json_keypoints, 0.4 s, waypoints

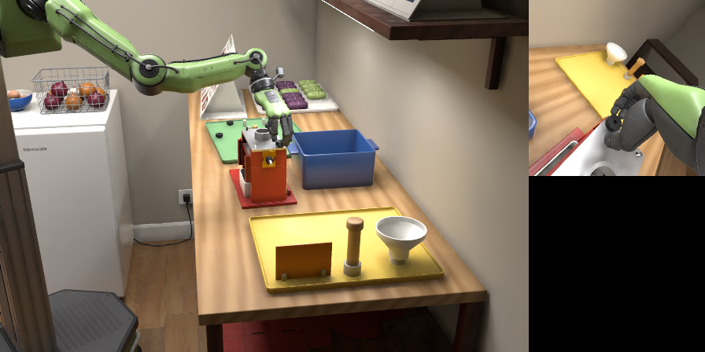R 482 -644 193, 0 -2 -100, -14 -99 2, 34, tips 15 22 124, 23 70 125, 7 71 125, -10 40 66. Base. Camera -498 -1822 763, 57 72 -40, 78 -62 -1
{"arm": {"points": [482.0, -642.1, 313.5, 485.7, -617.4, 193.1, 477.9, -670.6, 193.9], "thumb": [15.3, 22.0, 124.3], "index": [23.1, 70.2, 125.4], "middle": [6.6, 71.5, 125.2], "ring": [-10.0, 40.2, 65.7]}, "base": [0.0, 0.0, 0.000]}

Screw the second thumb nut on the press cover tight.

{"arm": {"points": [493.8, -641.1, 313.7, 483.5, -617.0, 193.5, 484.9, -671.6, 194.8], "thumb": [14.6, 21.7, 124.2], "index": [23.6, 71.3, 125.2], "middle": [6.6, 71.3, 125.3], "ring": [-9.9, 40.2, 65.2]}, "base": [0.1, 0.0, 0.000]}
